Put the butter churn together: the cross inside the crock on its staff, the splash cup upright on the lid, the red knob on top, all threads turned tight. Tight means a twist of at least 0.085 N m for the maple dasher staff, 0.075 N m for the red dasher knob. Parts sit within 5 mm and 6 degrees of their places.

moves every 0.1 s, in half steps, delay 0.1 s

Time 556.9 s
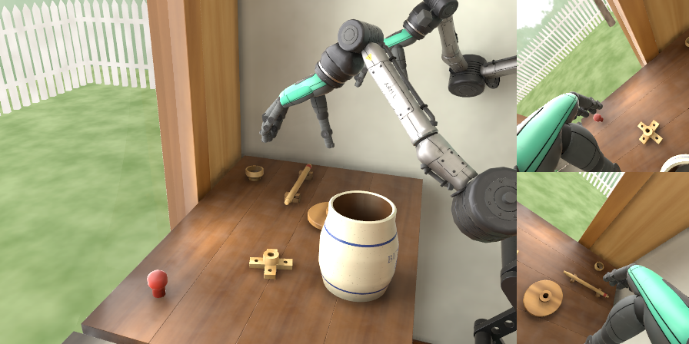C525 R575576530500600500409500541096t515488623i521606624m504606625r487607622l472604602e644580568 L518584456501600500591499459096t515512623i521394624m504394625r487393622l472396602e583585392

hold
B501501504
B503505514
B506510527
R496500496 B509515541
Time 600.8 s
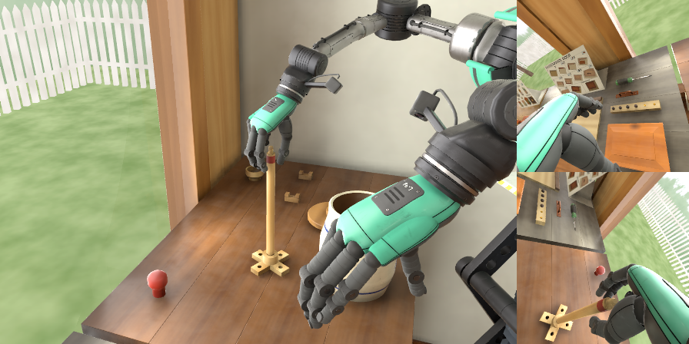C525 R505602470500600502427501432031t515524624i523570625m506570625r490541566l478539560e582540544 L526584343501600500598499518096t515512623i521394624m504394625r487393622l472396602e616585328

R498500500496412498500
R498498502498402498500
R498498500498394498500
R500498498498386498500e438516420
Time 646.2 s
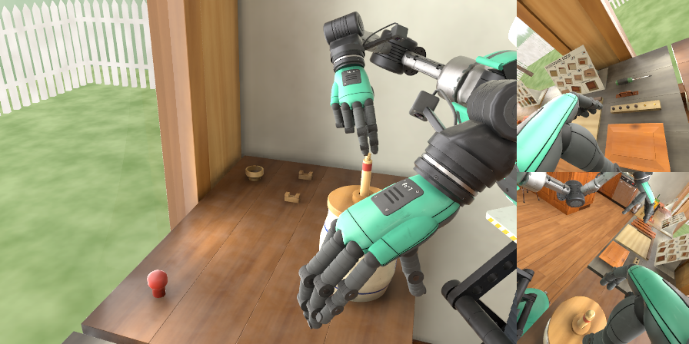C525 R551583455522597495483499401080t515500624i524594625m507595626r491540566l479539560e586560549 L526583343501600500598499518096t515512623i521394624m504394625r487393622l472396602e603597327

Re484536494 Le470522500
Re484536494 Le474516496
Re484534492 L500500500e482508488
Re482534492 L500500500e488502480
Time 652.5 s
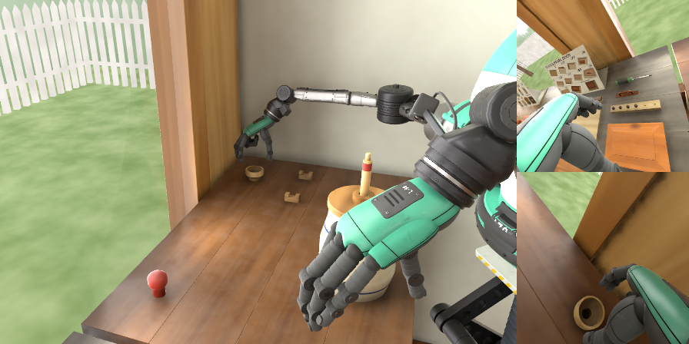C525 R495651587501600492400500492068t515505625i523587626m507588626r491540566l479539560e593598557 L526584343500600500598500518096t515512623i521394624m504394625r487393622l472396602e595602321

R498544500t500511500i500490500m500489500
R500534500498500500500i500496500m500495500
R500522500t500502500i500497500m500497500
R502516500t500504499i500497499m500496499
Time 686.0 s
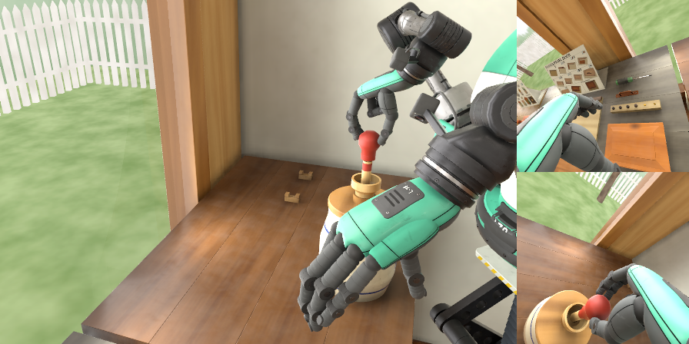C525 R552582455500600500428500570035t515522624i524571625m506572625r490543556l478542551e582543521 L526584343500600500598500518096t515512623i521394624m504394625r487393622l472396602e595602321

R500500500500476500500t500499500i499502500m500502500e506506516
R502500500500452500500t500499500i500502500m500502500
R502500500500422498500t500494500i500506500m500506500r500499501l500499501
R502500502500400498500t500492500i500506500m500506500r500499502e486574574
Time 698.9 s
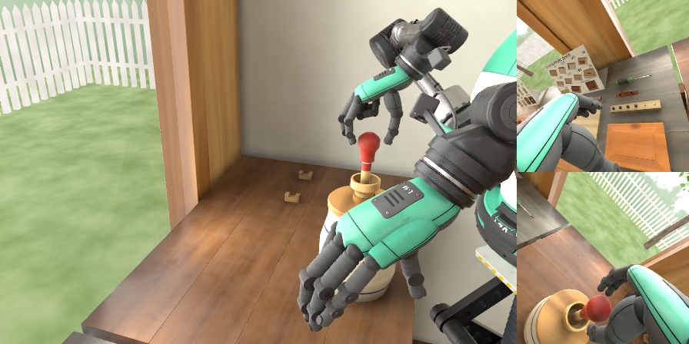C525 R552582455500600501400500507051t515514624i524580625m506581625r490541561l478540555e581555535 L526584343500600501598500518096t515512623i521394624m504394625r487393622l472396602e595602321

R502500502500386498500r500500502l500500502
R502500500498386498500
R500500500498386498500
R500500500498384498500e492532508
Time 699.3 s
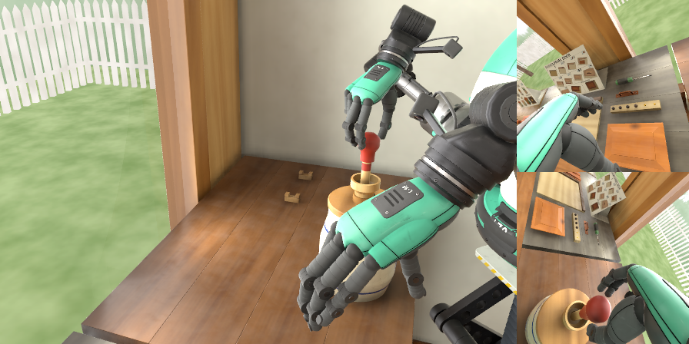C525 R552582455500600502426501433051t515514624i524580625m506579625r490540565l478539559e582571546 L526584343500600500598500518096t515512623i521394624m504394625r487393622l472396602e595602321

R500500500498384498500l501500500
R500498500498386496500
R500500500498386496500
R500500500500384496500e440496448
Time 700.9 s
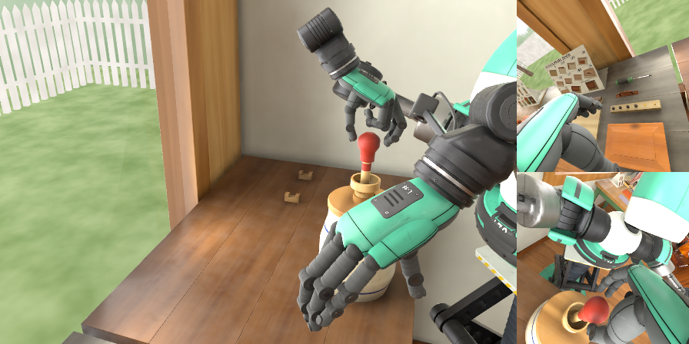C525 R552582455500600500596500473048t515515624i524578625m506578625r490540566l479539559e559574523 L526584343500600500598500518096t515512623i521394624m504394625r487393622l472396602e595602321

R500500500500504500500t500511500i500488500m500489500
Rt500505499i499498499m500498499
Rt502524494i498492498m500492497r500500498l500500498
R502500500500502502500t504540485i497484495m500485493r500500497
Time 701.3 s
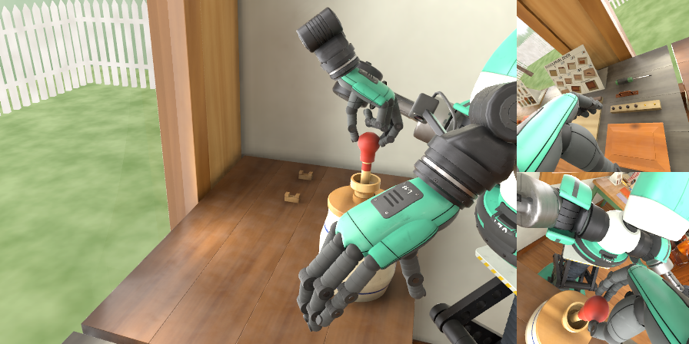C525 R552582455500600500596500471036t515521624i524571625m506571625r490540565l479539559e559574523 L526584343500600500598500518096t515512623i521394624m504394625r487393622l472396602e595602321

Rt505542483i497480494m500481492r500500497l501500497
R500502502500504500500t505543482i497476493m499478491r500500497
R500506502500506500500r500500497l501501498
R500508500500522500500r500500497l500500498
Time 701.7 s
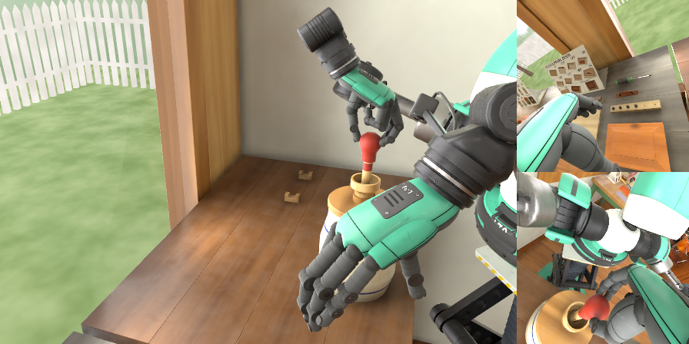C525 R552583456500600500595500469033t515523624i523571625m506571625r490540562l479539556e559574524 L526584343500600500598500518096t515512623i521394624m504394625r487393622l472396602e595602321

R500508500500542500500r500500497l500500498e522500534
R500508500500574500500e538502556
R500508500500598502500t505543481r500501497l500501498e552506570
R500510500500612502500e564508576
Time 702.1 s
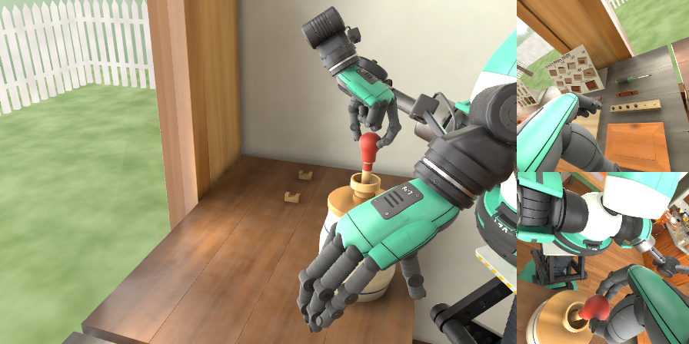C525 R552583455500600501577501437033t515522624i523571625m505570625r490540559l479540553e563574530 L526584343500600501598499518096t515512623i521394624m504394625r487393622l472396602e595602321

R498512500500616500500e568512572
R498516498500616500500r500501499l500501499e566512562
R498520498500616502500e560514552
R498522498500616502500e552508540
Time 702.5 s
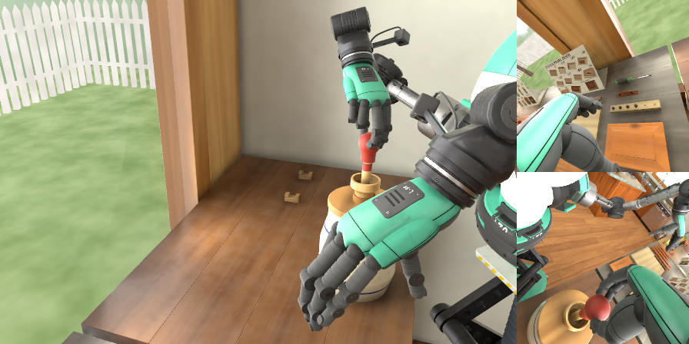C525 R552583455500600501509501400033t513522624i524570625m505570624r490542557l478541552e576575543 L526584343500600500598500518096t515512623i521394624m504394625r487393622l472396602e595602321

R498524498500616502500r499501499e540500526
R496524498500616500500e526486510
R496524498502616500500e510468492
R494522498502616500500e494452474
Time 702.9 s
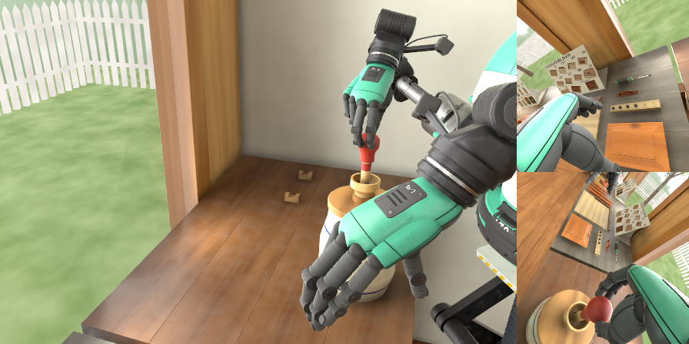C525 R552583455500600499435499424031t505522623i524567625m505571624r490542556l478541551e584574548 L527584343500600500598500518096t515512623i521394624m504394625r488393622l472396602e595602321

R496520500502616500500e474446456
R496520502502616500500t516542483i497482494r500501500e468436438
R496520500502616500500e470426424
R496520500504618500500e475422416
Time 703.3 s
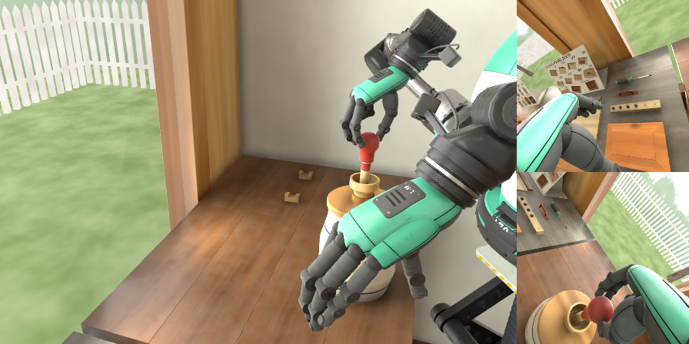C525 R552583455499600499400499503029t499524622i525565624m506571624r490543556l478541551e579559537 L527584343500600500598500518096t515512623i521394624m504394625r487393622l472396602e595602321

R498518500504614500500e481428412
R498518502502598500500t519539486i496485495m500479493e496438424
R498516502502574498500e512448444
R498516502502544498500t520537487i496486495m499480493e514466466
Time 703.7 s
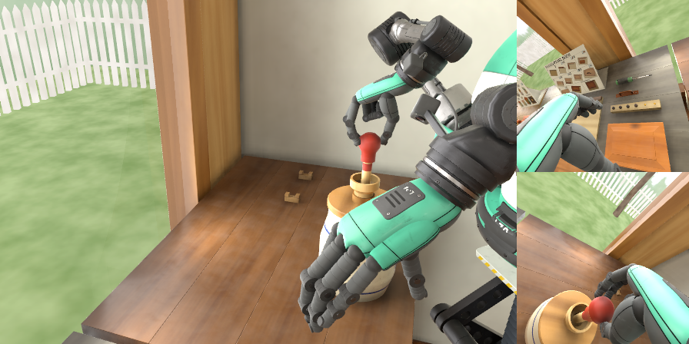C525 R551584454498600500421499561029t498524621i525565624m506571625r490543556l478541551e578548525 L526584343500600500598500518096t515512623i521394624m504394625r488393622l472396602e595602321

Rt520536488i496487496m499481493
Rt519535489
R500516502i497487496
Rt515527493i498490497m499486495
R500514502500500498500t505509499i499497499m500495499
R500512500t500499500i499500500m500500501
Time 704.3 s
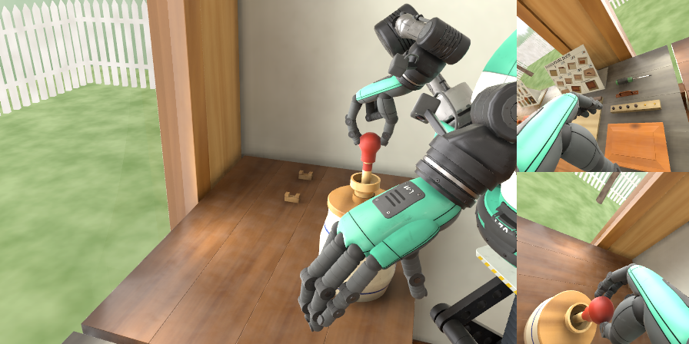C525 R552584455499600501429499570029t498524621i525565624m507572625r490543556l478541551e580544520 L526584343500600500598500518096t515512623i521394624m504394625r487393622l472396602e595602321

R500508500500498498500t500499500i499501500m500501500
R500500500t500499500i500501500m500501500
R500494500500498500500t501499500i500502500m500502500
R500494500500494500500t503494500i500506500m500505500r500499501l500499501
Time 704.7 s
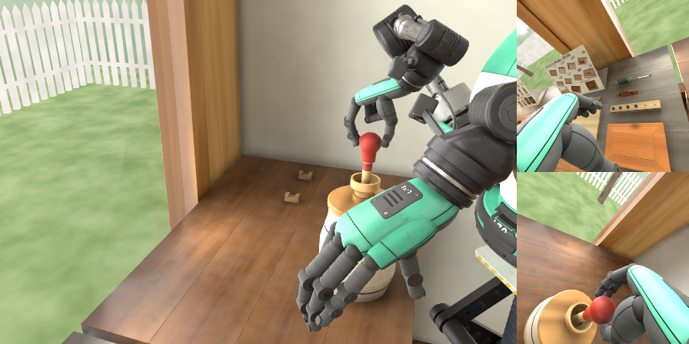C525 R551585455500600501428499569034t497521621i525567624m507573625r490543556l478541551e580544520 L526584343500600500598500518096t515512623i521394624m504394625r487393622l472396602e595602321

R502494500500478500500t511490502i500513501m500509500r500500503l500499504
R502498502500456498500t513493503i499509501m500507500r500498505l500499503e508518536
R502498502500424498500t511498502m500502500r500499503l501499506
R502500502498400498500t507501501m500498500r500497504l501499504
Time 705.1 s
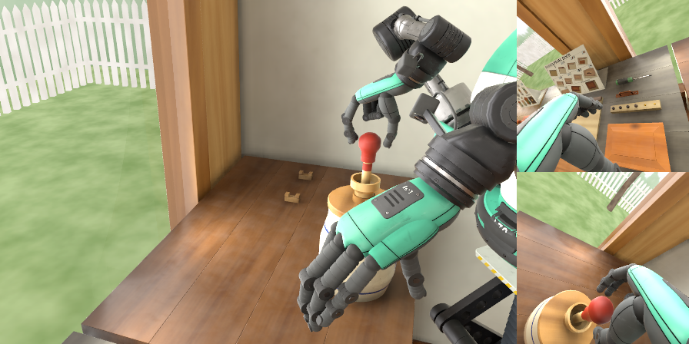C525 R552584455500600501414500552053t509512624i524579625m507582625r490541560l478540555e581548527 L526584343500600501598500518096t515512623i521394624m504394625r487393622l472396602e595602321

R502498504498390498500r500498504l501499503e497588584
R502498504498388498500t502501500
R502498504500386500500i500501500r500500502l500500501
R504498502498386500500
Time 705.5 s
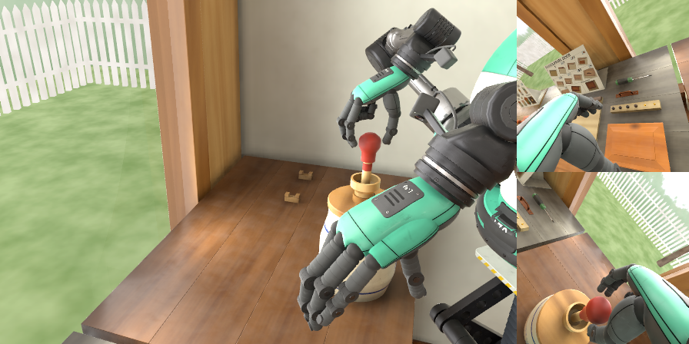C525 R552583455500600501403501478050t514514624i524579625m507580625r490539564l479539559e581565542 L526584343500600500598500518096t515512623i521394624m504394625r487393622l472396602e595602321

R504498502498386498500t501500500r500501501e516562542
R504498502498390498500r500501501
R502498502498406498500
R500500500498428498500
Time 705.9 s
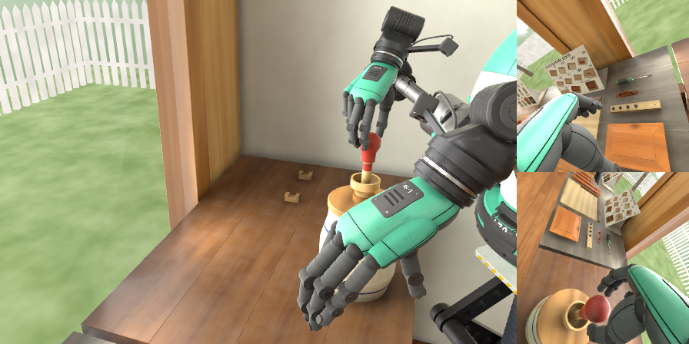C525 R553583456499600501446500416051t515514624i524579625m507580625r490540566l478539559e582575548 L526583343500600500598500518096t515512623i521394624m504394625r487393622l472396602e595602321

R500498500498460498500
hold
R502500500500498500500
hold
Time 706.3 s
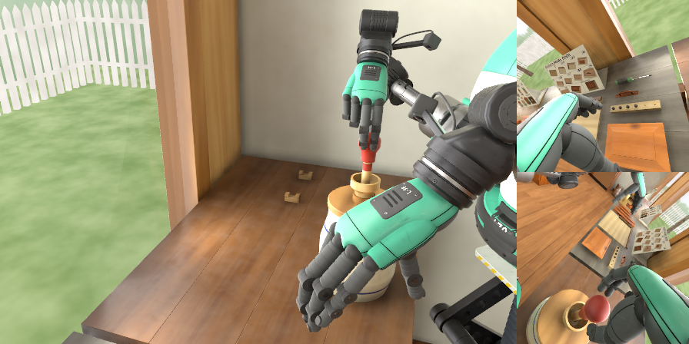C525 R552582456499600500468500405051t515514624i524579625m507580625r490540566l478539559e581577548 L526584343500600500598499518096t515512623i521394624m504394625r487393622l472396602e595602321

R500500500t500503500i500497500m500497500
Rt500508500i500492500m500492500
Rt500512500i500488500m500488500
R502500500500502500500t500511500i500488500m500488500
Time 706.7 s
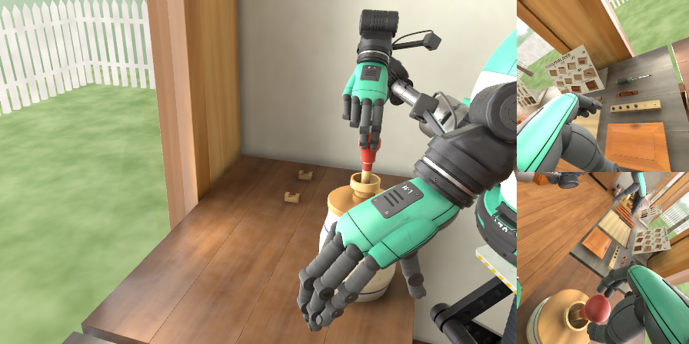C525 R552583456499600500468500405040t515519624i524574625m507574625r490540566l478539559e581577548 L526584343500600500598500518096t515512623i521394624m504394625r487393622l472396602e595602321

R502500500500504500500t501505499i499498499m500498499
Rt502524493i498492497m499492495r500500498l501500498
R500500500500502500500t505539485i497484494m499484492r500500497
R500500500500502500500t505541483i498479494m499480492r500500497l501501497
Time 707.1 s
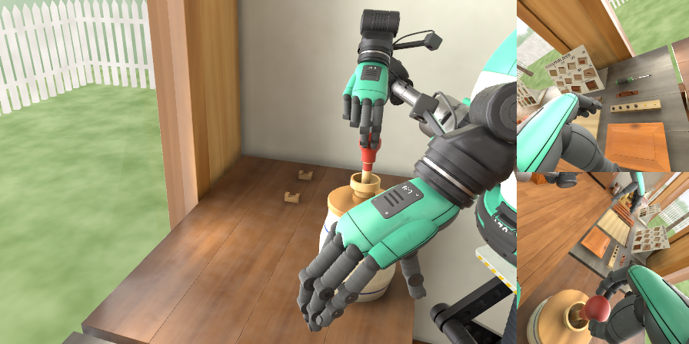C525 R553583456500600500467500406034t515522624i524572625m506572625r490540565l479539558e581576548 L526584343500600500598500518096t515512623i521394624m504394625r488393622l472396602e595602321

R500500500500502500500t505541483i497477493m499478492r500500497
R500506500500504500500r500500497l501500498
R500514500500506500500i497477493m500478491r500500497l500500498
R500518500500520500500t504541482r500500497l500500498
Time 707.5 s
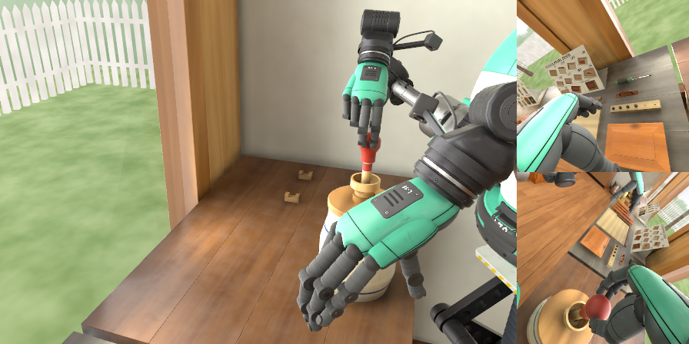C525 R553583456499600500465500406033t515523624i523571625m505571625r490540561l479540555e582577548 L526584343500600500598500518096t515512623i521394624m504394625r487393622l472396602e595602321

R498520500502542500500
R496522500502574498500r500501497l500501498e510486500
R494524498502598498500e504468490
R494522500502612500500e494452476
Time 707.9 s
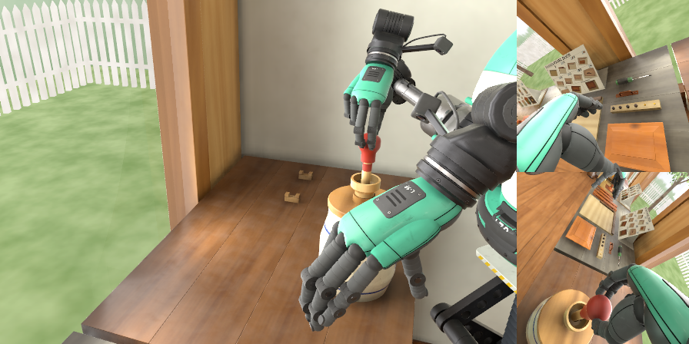C525 R553583455500600500434499425032t508523623i524569625m506572624r490541558l478541553e583573547 L527584343500600500598500518096t515512623i521394624m504394625r487393622l472396602e595602321

R494522500502616500500m499478492r500501499l500501499e484436458
R494522500502616500500e478426440
R494520500502616498500e478420426
R494520500502616498500t514542483r499502499l500500499e477422416
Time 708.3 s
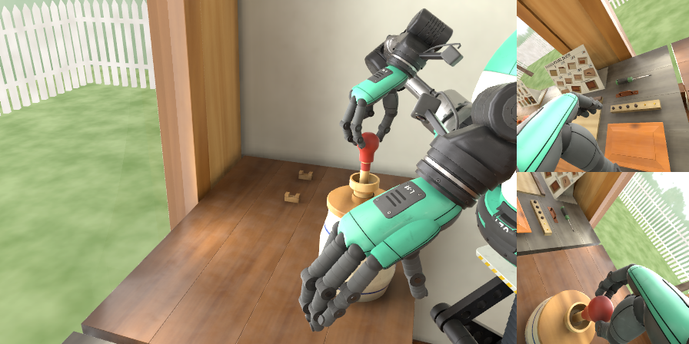C525 R552583455499600499401499484032t504523623i524567624m506572624r490541557l478542552e581563540 L527584343500600500598500518096t515512623i521394624m504394625r488393622l472396602e595602321

R496520500504614498500e479430410
R496520500504596500500e490442422
R496518500502574500500e506452442
R498518502502542500500e510470468
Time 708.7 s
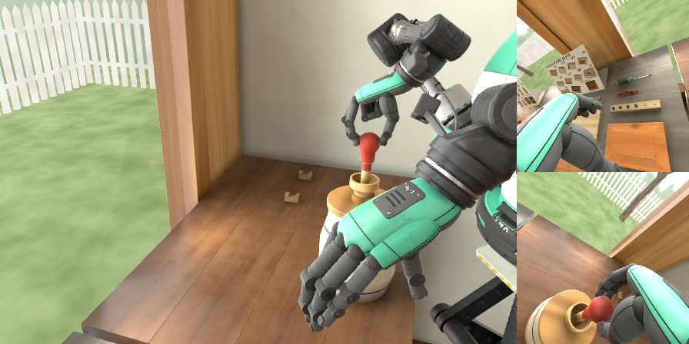C525 R551584454499600500417500555031t502523622i524566624m506572624r490543556l478542551e578548524 L526584343500600500598500518096t515512623i521394624m504394625r487393622l472396602e595602321

R498518502500518498500
hold
R498518502
Rt514532491i498487496m500483495
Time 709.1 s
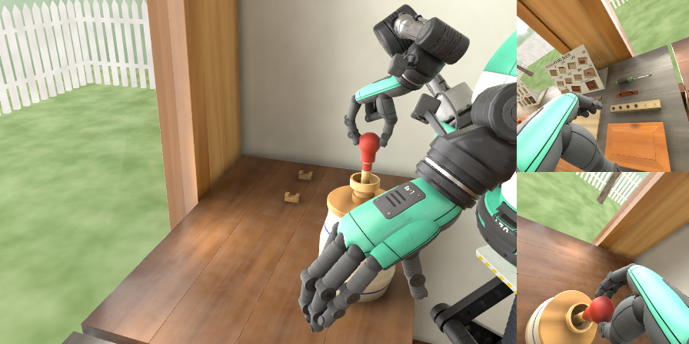C525 R551584454499600500428499570030t500524622i524566624m506572624r490543556l478542551e579544520 L526584343500600500598500518096t515512623i521394624m504394625r487393622l472396602e595602321

R500516502t505511499i499496499m500494499
R500514502500500498500t500499500i500501500m499500500
R500512500500498498500t500499500m499501500
R500504500t501499500i500502500m500502500
R502496500500498500500t501499500i500502500m500502500
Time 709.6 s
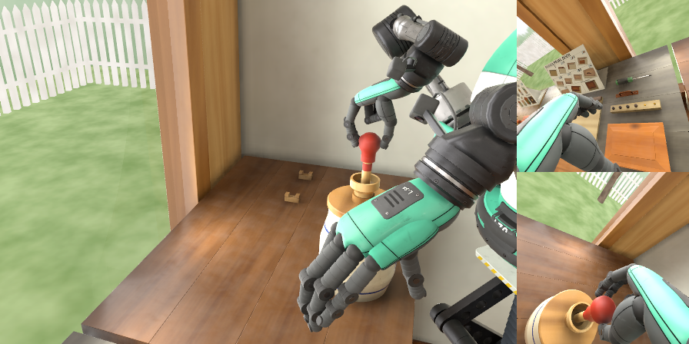C525 R551585454500600500428500569035t499521622i525567624m506573624r490543556l478542551e579545520 L526584343500600500598500518096t515512623i521394624m504394625r487393622l472396602e595602321

R502494500500498500500t503494500i500506500m500505500r500499501l500499501
R500494498500498500500t510488502i499513501m500511501r500499502
R500494498500498500500t511486502i499517501m500515501r500498506l501498505
R500492500t510486501i499518500m500517500r500499504l501499504e508494498
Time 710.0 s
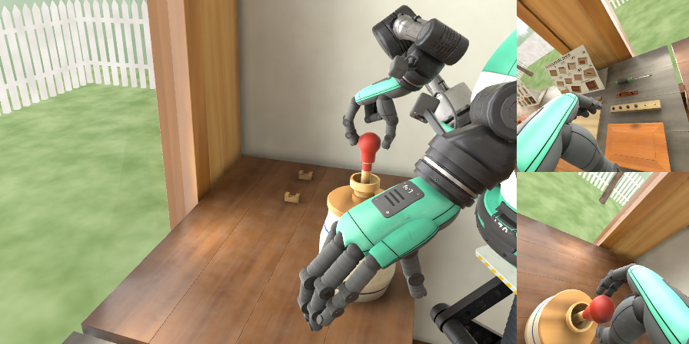C525 R551584454500600500427500568048t503514623i525575625m506580625r490542557l477541551e579544521 L526583343500600500598500518096t515512623i521394624m504394625r487393622l472396602e595602321

R500486500500500500500t506486501i500517500m500517500r500499506l501498504e512490498
R502476500500504500500t503489500i500512500r500499505l501499503e518484494
R502466500t502494500m500504500r500499503e526478492
R500458500500504500500m500499500r500500502l501500502e532474490
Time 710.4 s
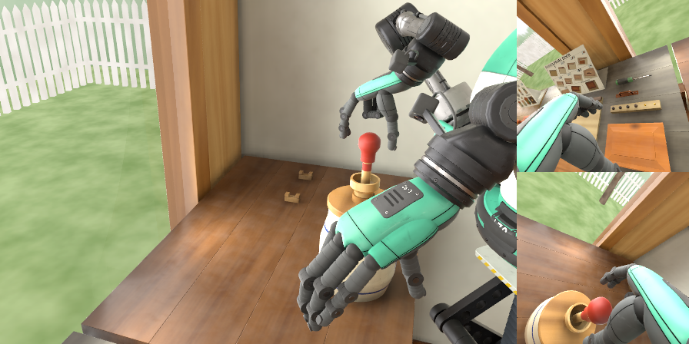C525 R551580454500600500427500569090t514495624i524599625m506601626r490540565l479538557e583541520 L526584343500600500598500518096t515512623i521394624m504394625r488393622l472396602e595602321

R498462500m500498500e526480492
hold
R500494500l500501501
hold
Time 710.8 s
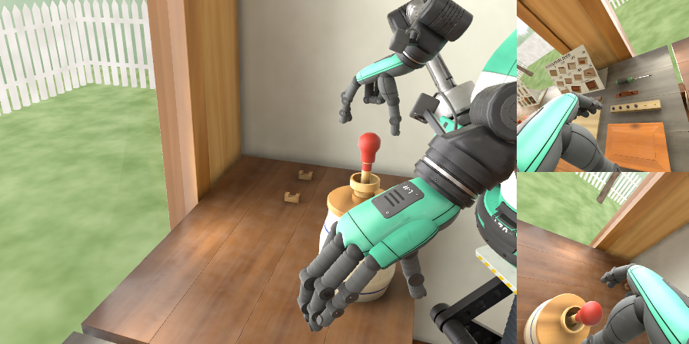C525 R551575454500600500428500570091t515494624i524600625m506600626r490540566l479538559e586539518 L526584343500600500598500518096t515512623i521394624m504394625r487393622l472396602e595602321

hold
R500498500500492500500
R500496500500480500500
R500492500500462500500e484526530
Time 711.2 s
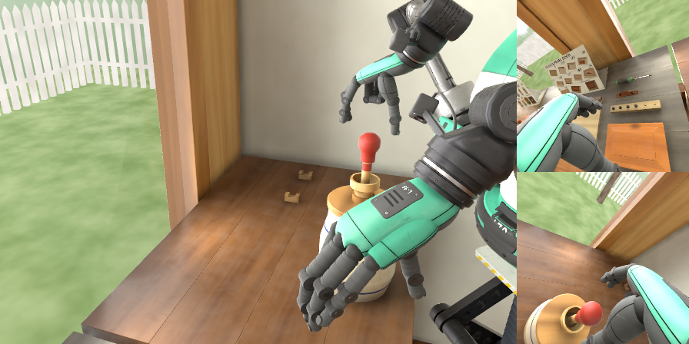C525 R551574454500600500427500568090t515494624i524600625m506600626r490540566l479539560e586539519 L526584343500600500598500518096t515512623i521394624m504394625r487393622l472396602e595602321

R502488502500448500500e482536540
R504486508498438500500e488542552
R506484516498432500500e488554560
R512484526500430500500e492562566
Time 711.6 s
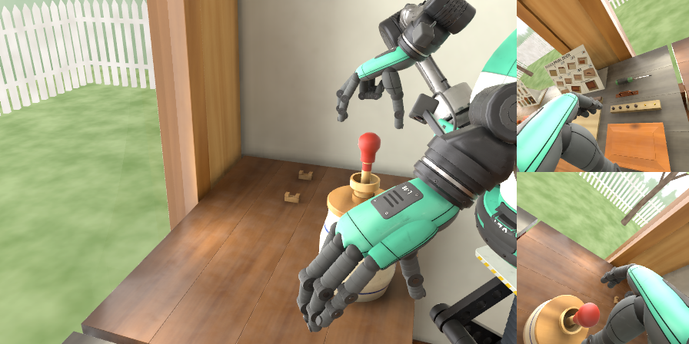C525 R551572454500600500409500541090t515494624i524600625m506600626r490540566l479539560e584545526 L526584343500600501598499518096t515512623i521394624m504394625r487393622l472396602e595602321

R516488534500432500500e506564568
R520488542500432500500e510570568
R524488552500430498500e512580566
R530490568500430498500
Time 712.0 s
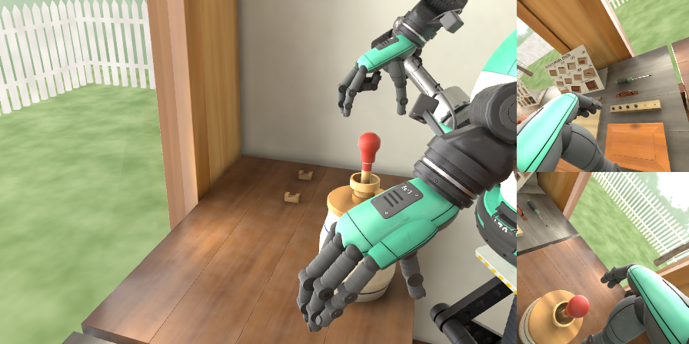C525 R554569461499600500400499493090t515494624i524599625m506600626r490540566l479539560e584558540 L526584343500600501598500518096t515512623i521394624m504394625r488393622l472396602e595602321

R534492582500432498500
R539492586500434500500
R536494582500438500500
R528496564500452498500
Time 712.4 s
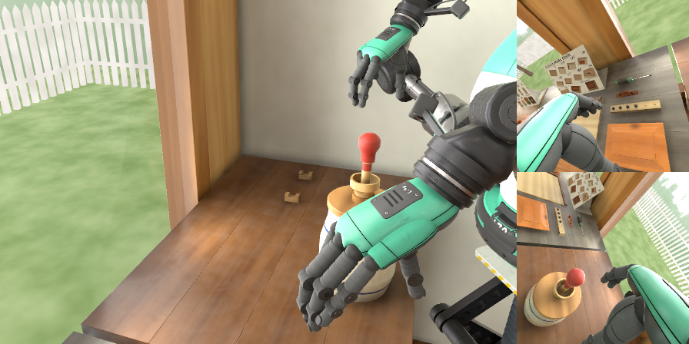C525 R561568476499600500415499448090t515494624i524599625m506600626r490540566l479539560e591575552 L526584343500600501598500518096t515512623i521394624m504394625r487393622l472396602e595602321

R518498542500470498500
R510498520502484498500
hold
hold
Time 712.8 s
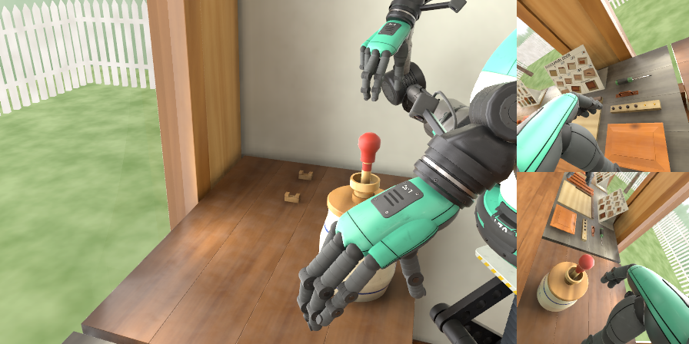C525 R565567486499600499430499428090t515494624i524599625m506600626r490540566l479539560e597583557 L526584343500600500598500518096t515512623i521394624m504394625r487393622l472396602e595602321

R500500498500502500500
hold
R500500500
hold
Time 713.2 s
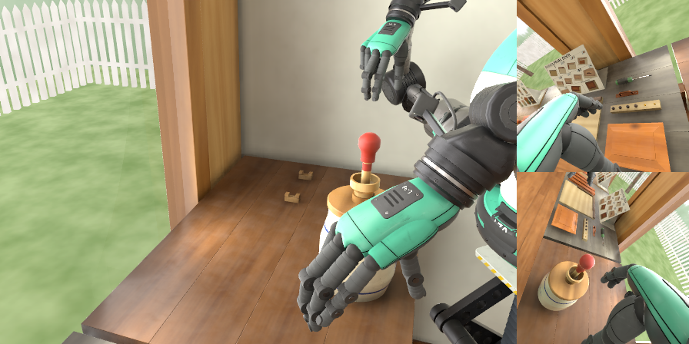C525 R565567486499600500430499428090t515494624i524599625m506600626r490540566l479539560e596583557 L526584343500600500598500518096t515512623i521394624m504394625r487393622l472396602e595602321

hold
hold
hold
hold
